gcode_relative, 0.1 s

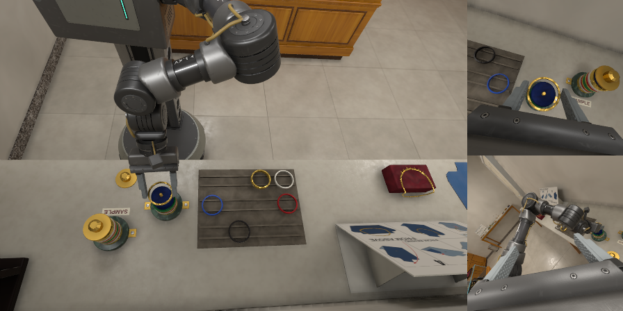R 329 65 515, 22 88 -42, 83 -39 -39, 110. L 595 229 133, 60 9 -80, 15 -99 0, 64. Base. Camera 790 377 765, -45 6 -89, -5 99 9

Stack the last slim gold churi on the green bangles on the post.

T2 G91 G1 X0.2 Y-0.2 Z-3.2 A0.0 B0.0 C0.0 S62.2
